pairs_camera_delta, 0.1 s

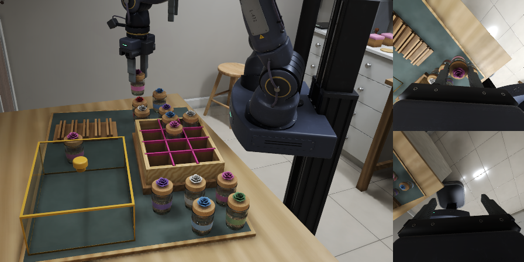R -85 -422 1286, -7 87 48, 6 -48 88, 110. L -178 -168 1084, -7 87 49, 51 -39 77, 44. Base. Camera 1384, 7 -87 -48

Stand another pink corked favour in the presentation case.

R: position x=+0 y=+0 z=+0 rotation rx=+0.0 ry=+0.0 rz=+0.1 | L: position x=+11 y=-14 z=-42 rotation rx=+0.0 ry=+0.0 rz=+0.0 grip=-9 | base forward=+0 left=+0 turn_left=+0.0
